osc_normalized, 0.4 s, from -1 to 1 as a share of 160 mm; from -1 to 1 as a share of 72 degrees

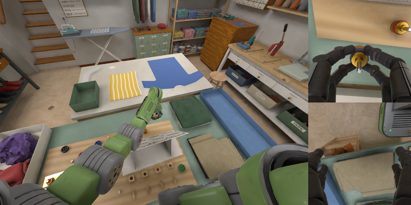R 109 -494 186, 0 0 -100, 0 100 0, 126, tips 18 -74 147, 18 74 147, -18 74 147, -18 -74 147. L 600 -63 107, 0 0 -100, -26 97 0, 14, tips 19 14 146, 18 -16 146, -18 -13 146, -18 12 146. Base. Camera 119 -5 852, 64 -7 -77, -10 -99 0

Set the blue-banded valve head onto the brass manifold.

[-0.023, -0.015, -0.005, 0.002, -0.004, 0.000, -1.00, 0.000, 0.000, 0.000, 0.000, 0.000, 0.000, 0.000, 0.000, 0.000, 0.000, 0.000, 0.000, -0.026, -0.014, 0.017, 0.000, -0.002, 0.000, 0.99, 0.000, 0.000, 0.000, 0.000, 0.000, 0.000, 0.000, 0.000, 0.000, 0.000, 0.000, 0.000, -0.306, -0.227, 0.126]
